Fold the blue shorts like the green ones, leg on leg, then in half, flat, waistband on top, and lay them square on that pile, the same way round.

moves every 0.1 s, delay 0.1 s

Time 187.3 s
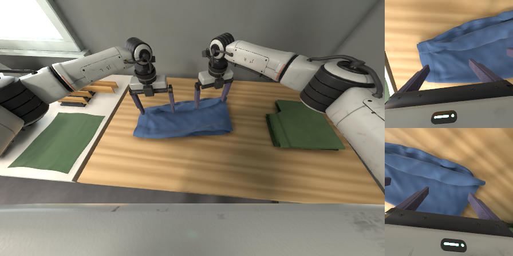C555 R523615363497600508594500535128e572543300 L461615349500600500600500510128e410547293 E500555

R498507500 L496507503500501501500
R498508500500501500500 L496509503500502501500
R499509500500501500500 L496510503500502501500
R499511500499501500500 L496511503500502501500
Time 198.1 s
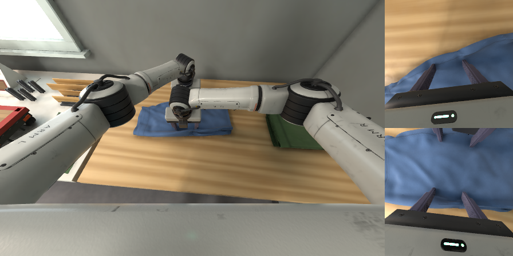C555 R493630337501596529600500499085e564552300 L494630378500597525600500499086e456551298 E500555

R500501500500500500490 L500501500500500500490
L500501500500500500490
R501502501 L500502501500500500490
L500503501
R501502501500500500497 L500503501500500500490
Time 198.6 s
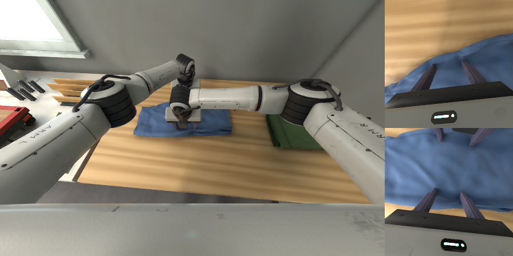C555 R493630337500596529600500499075e565552300 L494630379500597525600500499076e457552298 E500555

hold
R500503500500500500490 L499504500500500500490
L499504500500500500490
R500503501500500500497 L499504500500500500496
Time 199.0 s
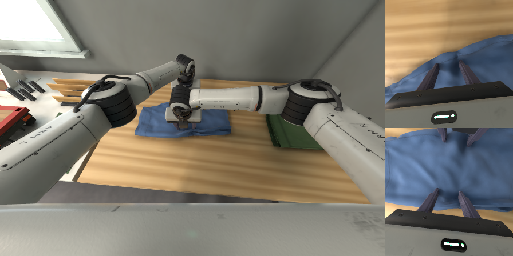C555 R493630337500596529600500499063e565552300 L494630379501597525600500499064e457552298 E500555

hold
R501503501500500500490 L499505500499500501490
R501503501500501500490 L499505500499500501490
R501503500500501500496 L500505500500500500496
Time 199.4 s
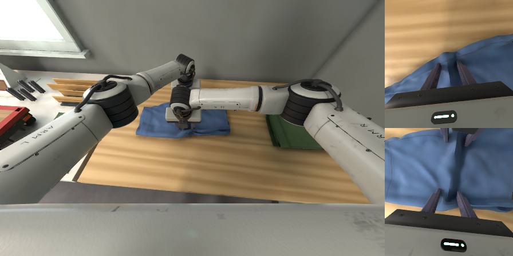C555 R493630337500595530600500499052e565552300 L494630379500597525600500498051e458552298 E500555

L499505500
R500503501499500499490 L498505500500500500490
R500503501499499499490 L499505500499500501490
R501503500500500500496 L499505500499500501496
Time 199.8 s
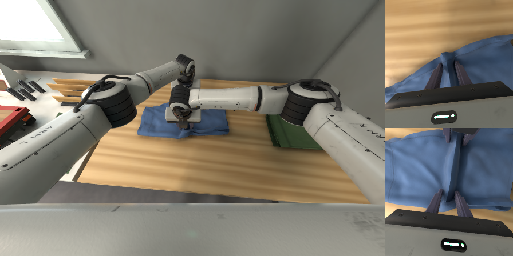C555 R493630337501596529600500498039e564552300 L494630379501597525600500498039e457552298 E500555

R501503500
R501503501500500500490 L498505500500500500490
R501503501499500499490 L498505500500500500490
R501504501499500499496 L498505500500500500496
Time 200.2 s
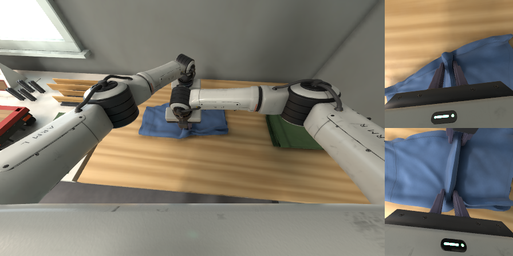C555 R493630337500595530600500498027e565552300 L494630379501597525600500498027e458552298 E500555

hold
R501504500500500500490 L499506500499500500490
R501504500500500500490 L499505500499499501490
R501504501500500500493 L499505500500499501494
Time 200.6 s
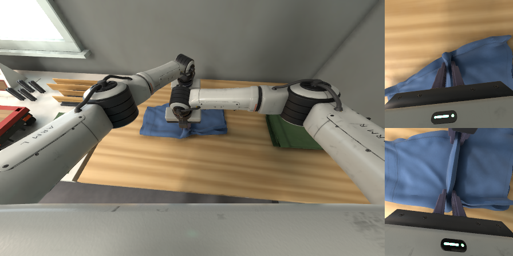C555 R493630337500595530600500498017e565552300 L494630379501597525600500498016e458552298 E500555

L499505500500500500500
R501504501499500499493 L498506500499500500493
R501504500499500499493 L498506500499500500493
R501504500500500500494 L499505500500500500494
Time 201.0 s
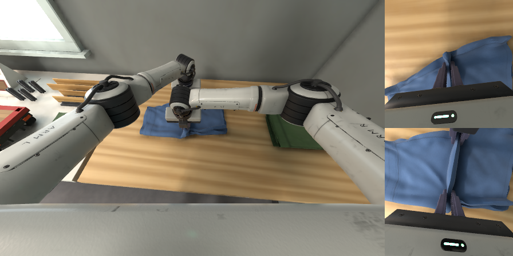C555 R493630337500596529600500499012e565552300 L494630379501597525600500499012e459552298 E500555

R501505501500500500494 L499505500500500500494
R501505501499500499494 L498505500500500501494
hold
R501504500 L499506500
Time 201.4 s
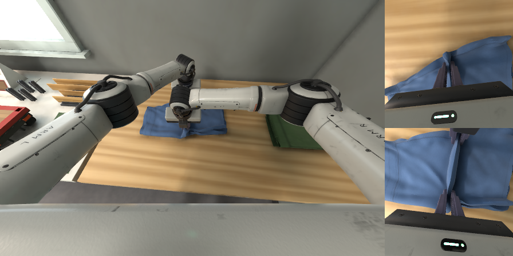C555 R493630337500596529600500499012e565552300 L494630379500597525600500499012e458552298 E500555

L499506500499500500500
hold
hold
R501499500 L498501500
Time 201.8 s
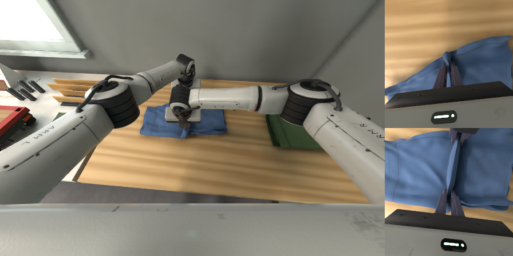C555 R493630337500596529600500499012e564552300 L494630379501597525600500499012e459552298 E500555

R501494500 L498495500
R501487500500500500500 L499487500500500500495
R500480500 L500480499500500500495
R500476500 L499477499500500500495
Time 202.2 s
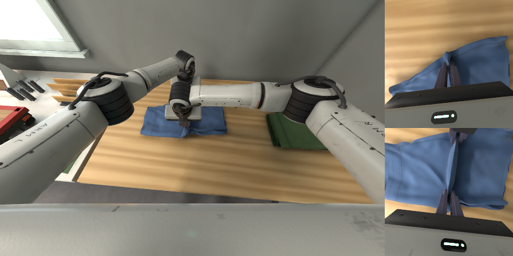C555 R493626337500596529600500499009e565551300 L494626378500597525600500499009e456550298 E500555

R500475499 L500475500
R500474498 L500475499
R500474498 L500475498
R499475499 L499475499500499500500
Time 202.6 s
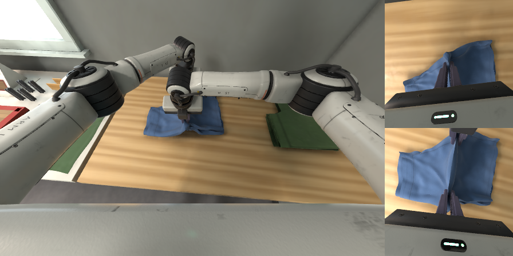C555 R493615336500596529600500499008e566545301 L494615378500597525600500499008e451545300 E500555

R499476498 L500475499
R500475498 L500476498
R500475497500499499500 L499475497
R499475497 L499475497500499501500
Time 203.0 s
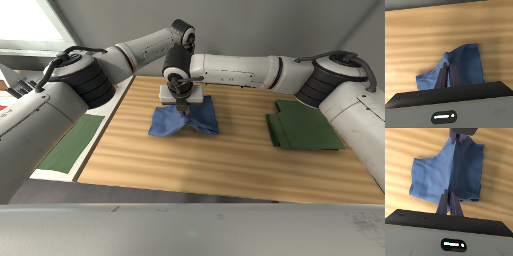C555 R493604336500596529600500499008e567540301 L493604377500597525600500499008e448540300 E500555

R499475496 L499475497e496483501
R500475495e500492501 L499476496e494482501
R499476495500499500500e501487500 L498476495500499500500e496491501
R499477495 L498476495e494485499
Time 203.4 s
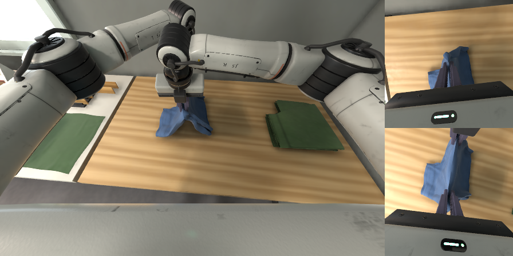C555 R493593334500596529600500500008e566536302 L493594376499597525600501500008e446534301 E500555

R499475495 L498476495e494480499
R498474493 L498474494
R498475493501499500500 L498476494500499500500
R499476493 L498476494
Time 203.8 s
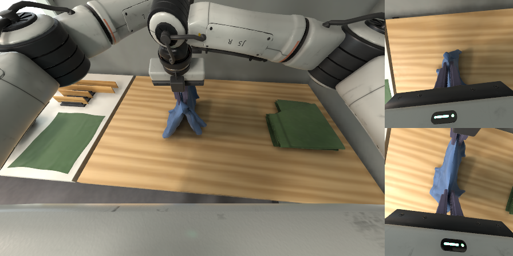C555 R492582331500595530600500501008e566528301 L492582373499597525600501501008e443526301 E500555

R499476493 L498476493
R499477493 L498477493
R499479494 L497479494501499500500
R499483495500499500500 L498484495
